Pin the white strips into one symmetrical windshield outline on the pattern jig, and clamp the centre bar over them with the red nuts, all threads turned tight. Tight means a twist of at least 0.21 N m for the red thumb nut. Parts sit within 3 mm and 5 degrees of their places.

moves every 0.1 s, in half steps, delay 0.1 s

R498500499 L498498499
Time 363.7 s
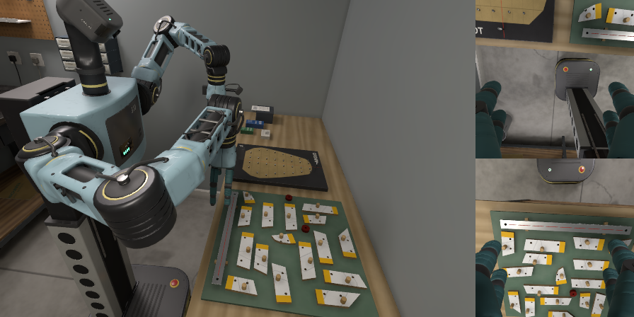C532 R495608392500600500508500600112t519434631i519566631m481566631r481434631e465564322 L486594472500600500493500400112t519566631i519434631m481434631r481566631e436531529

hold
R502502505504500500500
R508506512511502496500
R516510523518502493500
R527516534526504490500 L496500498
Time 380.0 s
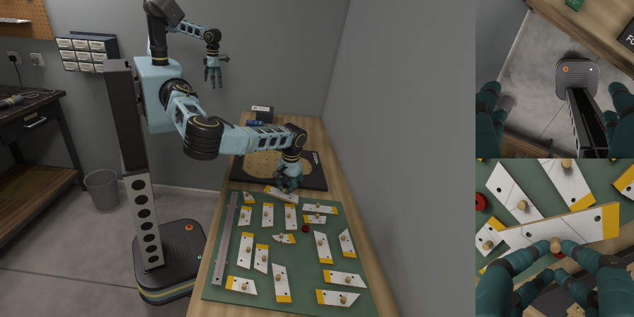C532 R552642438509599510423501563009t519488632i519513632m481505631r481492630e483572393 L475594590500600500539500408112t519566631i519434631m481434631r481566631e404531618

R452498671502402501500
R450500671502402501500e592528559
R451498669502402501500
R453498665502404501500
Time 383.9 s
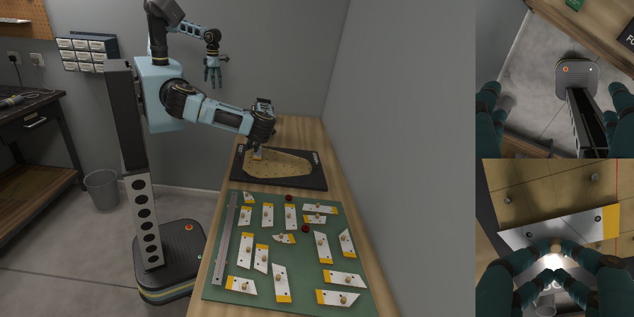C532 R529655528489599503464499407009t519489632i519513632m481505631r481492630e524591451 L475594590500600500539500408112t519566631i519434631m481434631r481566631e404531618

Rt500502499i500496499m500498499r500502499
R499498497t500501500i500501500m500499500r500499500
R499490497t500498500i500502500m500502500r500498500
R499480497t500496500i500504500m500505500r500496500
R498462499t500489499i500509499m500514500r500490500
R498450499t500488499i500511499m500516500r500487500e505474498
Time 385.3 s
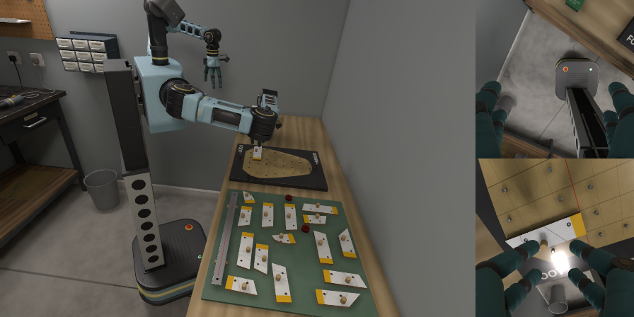C532 R536642516490599505446499416031t519476631i519524631m481524631r481477631e523584439 L475594590500600500539500408112t519566631i519434631m481434631r481566631e404531618

R579500371500566500500
R581500367500568500500
R582500366502566501500
R582498366500566500500
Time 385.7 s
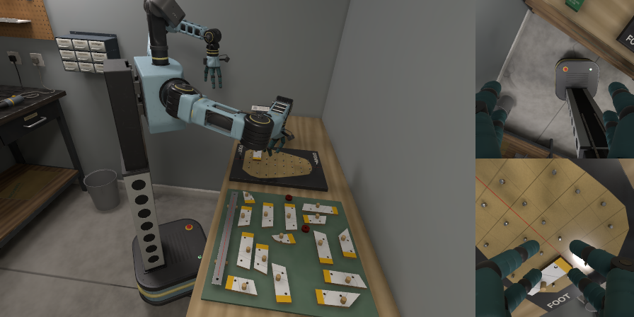C532 R548642497492599509421499439031t519476631i519524631m481524631r481477631e518583426 L475594590500600500539500408112t519566631i519434631m481434631r481566631e404531618

R583498364500566500500
R583498364500568500500
R583500364500568500500
R583498362501568498500
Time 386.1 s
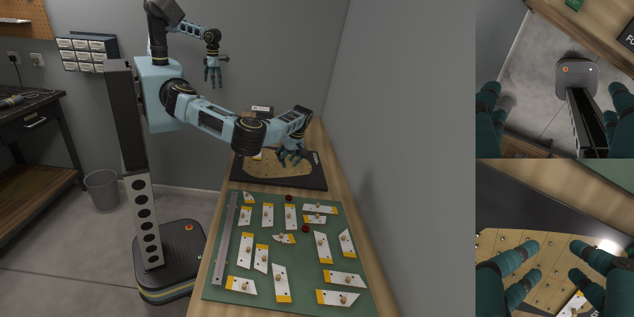C532 R563642474495599513403499474031t519476631i519524631m481524631r481477631e511582415 L475594590500600500539500408112t519566631i519434631m481434631r481566631e404531618

R584498360499568497500
R583502364499566497500e496494494
R575520376499560497500e505500504
R564542391499552497500e512504512
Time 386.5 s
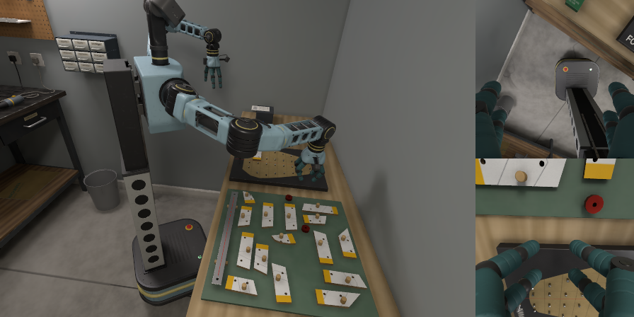C532 R579643448501599514402499518031t519476631i519524631m481524631r481477631e508580411 L475594590500600500539500408112t519566631i519434631m481434631r481566631e404530618

R548554416499540497500e514514517
R535552441499530497500
R519536467
hold
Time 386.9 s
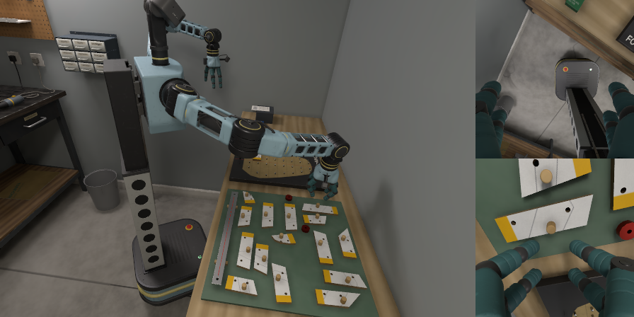C532 R587652436504599514407499537031t519476631i519524631m481524631r481477631e510583414 L475594590500600500539500408112t519566631i519434631m481434631r481566631e404531618

hold
hold
R497498501
hold
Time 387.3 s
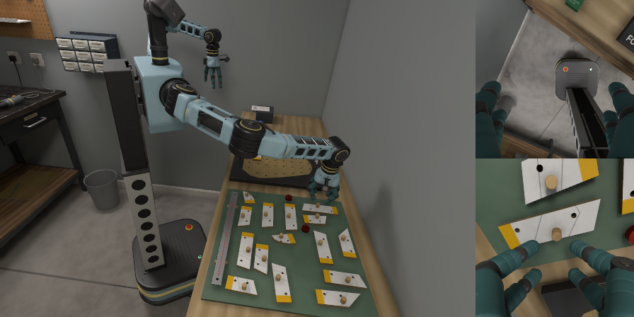C532 R587652436505599513407500538031t519476631i519524631m481524631r481477631e510583414 L475594590500600500539500408112t519566631i519434631m481434631r481566631e404530618

hold
hold
R496498505
hold
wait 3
